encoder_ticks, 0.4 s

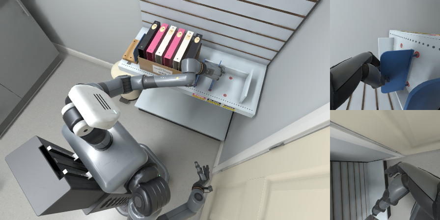R joints -41 13 9 96 -92 40 -140, 351 -281 608, 60 78 -17, 38 -47 -80, 96, tips 17 -13 122, 29 106 123, 6 107 125, -18 107 121. L joints 41 22 -38 90 22 -47 -37, 727 11 875, 77 15 -62, -25 97 -8, 0, tips 17 -40 123, 24 -53 125, 6 -54 124, -13 -48 121. Torso joints 544. Base. Camera 89 -254 1752, 28 30 -91, 73 -68 0
1582,2194,2148,3144,996,2500,454,96,17,-13,122,29,106,123,6,107,125,-18,107,121,2519,2294,1619,3076,2295,1510,1629,0,17,-40,123,24,-53,125,6,-54,124,-13,-48,121,544,0,0,2048

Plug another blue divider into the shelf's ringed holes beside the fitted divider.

1583,2195,2147,3144,995,2500,455,96,17,-13,122,29,106,124,6,107,125,-18,107,121,2511,2290,1615,3066,2288,1526,1629,0,23,-73,106,22,-29,113,6,-44,119,-13,-44,118,544,0,0,2048
